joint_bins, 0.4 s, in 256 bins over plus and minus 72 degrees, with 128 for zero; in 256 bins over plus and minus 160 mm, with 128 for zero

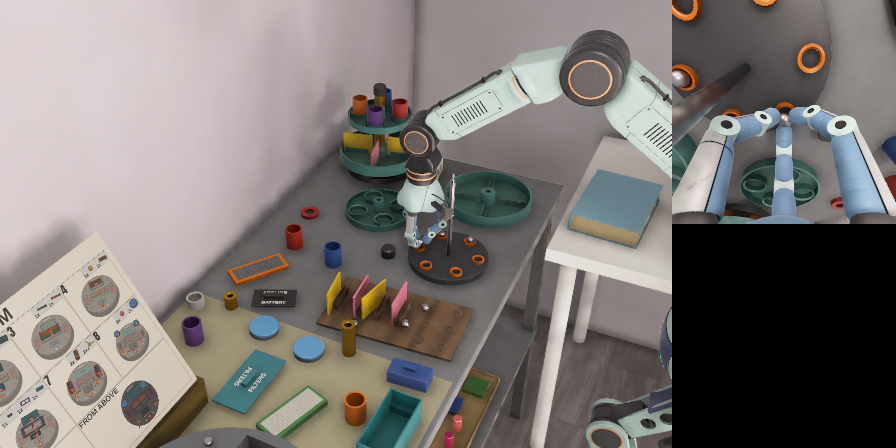R joints 4 36 82 0 52 -24, 554 -42 42, -1 -1 -100, 94 33 -1, 11, tips 0 -13 146, 13 8 146, -10 6 147. Torso joints 222. Base. Camera 232 1248 1025, 30 -76 -58, -94 -35 -3

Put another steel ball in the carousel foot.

128 129 128 128 127 128 0 128 125 129 132 130 130 124 130 131 128 128 128 128
